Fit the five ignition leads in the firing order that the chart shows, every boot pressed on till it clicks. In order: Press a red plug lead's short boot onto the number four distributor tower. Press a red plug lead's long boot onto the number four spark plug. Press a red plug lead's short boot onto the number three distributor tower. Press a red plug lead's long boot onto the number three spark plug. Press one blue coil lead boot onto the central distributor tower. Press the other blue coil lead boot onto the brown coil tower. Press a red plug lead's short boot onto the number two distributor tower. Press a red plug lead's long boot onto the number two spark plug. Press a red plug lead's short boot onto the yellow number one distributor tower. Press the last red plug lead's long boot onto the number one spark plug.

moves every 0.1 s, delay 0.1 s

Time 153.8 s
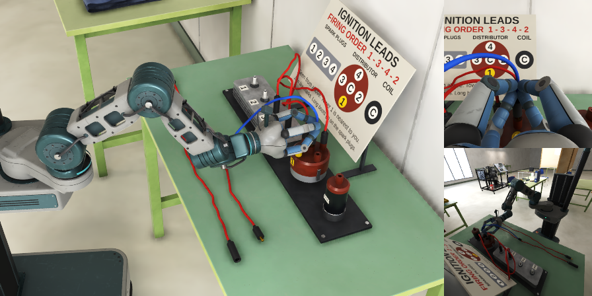C541 R561754568593499537527571435006t500486658i512500658m500511657r485500658e463699531

R499514499
R500515499
R500518500
hold
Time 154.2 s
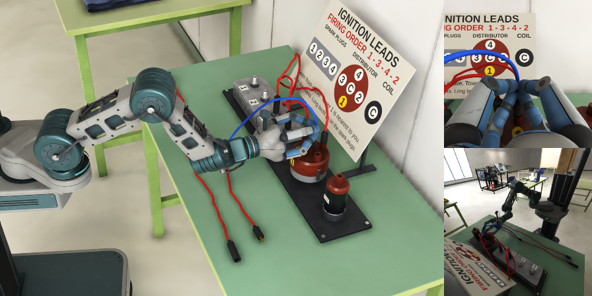C541 R560757568593497537528571435006t500486658i512500658m500511657r486500657e465702530

R500514500
hold
hold
hold
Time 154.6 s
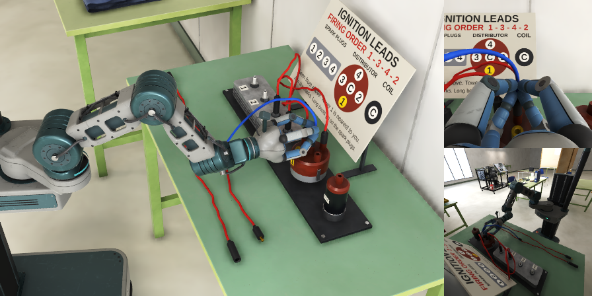C541 R560757568593496537528571435006t500486658i512500658m500511657r486500657e465704530

R500507501
R500502501
R500497501
R500494501
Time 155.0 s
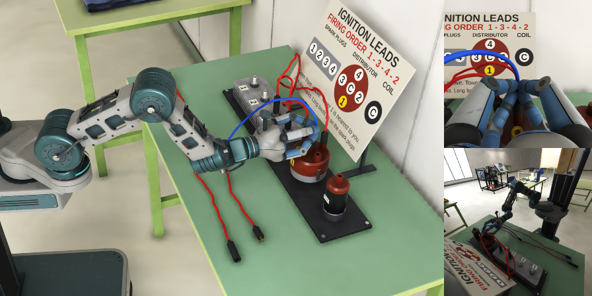C541 R560756568593498537527571435005t500486658i512500658m500511657r485500658e464701531

hold
R500497500
hold
hold
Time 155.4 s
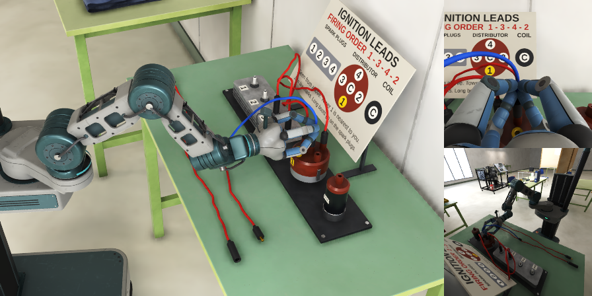C541 R560755568593499537526571434005t500487658i512500658m500511657r485500658e463700531

hold
R500503500
R500507500t500525484i465500474
R500506500t500518489i475500482m500476483r526500483
R500505501t500503496i494500494m500495494r507500494
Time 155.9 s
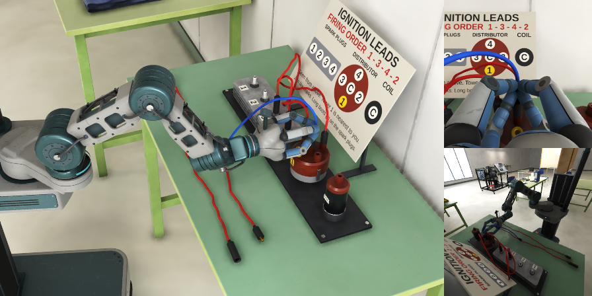C541 R560756568593499537527571435005t500486658i512500658m500511657r485500658e464701531

Rt500492499i509500499m500510499r494500499
Rt500491500i511500500m500512500r492500500
Rt500490502i512500501m500513502r491500502
Rt500493501m500511502r492500502
